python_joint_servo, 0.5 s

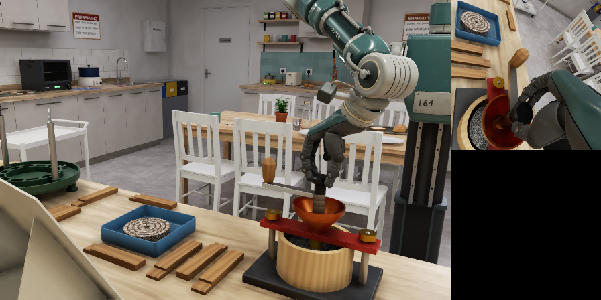R joints 119 20 -138 88 117 -96 174, 514 -179 1129, 2 -2 -100, -57 -82 0, 30, tips 17 25 124, 24 69 125, 6 70 125, -10 43 56, -22 42 51. Torso joints 835. Base. Camera 1236 -16 1357, -86 -44 -24, -46 89 1
arm.servo_j([2.083, 0.353, -2.404, 1.544, 2.043, -1.667, 3.036])
arm.gripper.move(0.030)
arm.move_thumb(0.017, 0.025, 0.124)
arm.move_index(0.024, 0.069, 0.125)
arm.move_middle(0.006, 0.070, 0.125)
arm.move_ring(-0.010, 0.043, 0.056)
arm.move_little(-0.022, 0.042, 0.051)
torso.move(0.835)
base.move(0.000, 0.000, 0.000)

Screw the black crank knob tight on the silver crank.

arm.servo_j([2.087, 0.497, -2.286, 1.828, 1.606, -1.614, 2.669])
arm.gripper.move(0.039)
arm.move_thumb(0.016, 0.019, 0.124)
arm.move_index(0.024, 0.075, 0.125)
arm.move_middle(0.006, 0.076, 0.125)
arm.move_ring(-0.011, 0.043, 0.056)
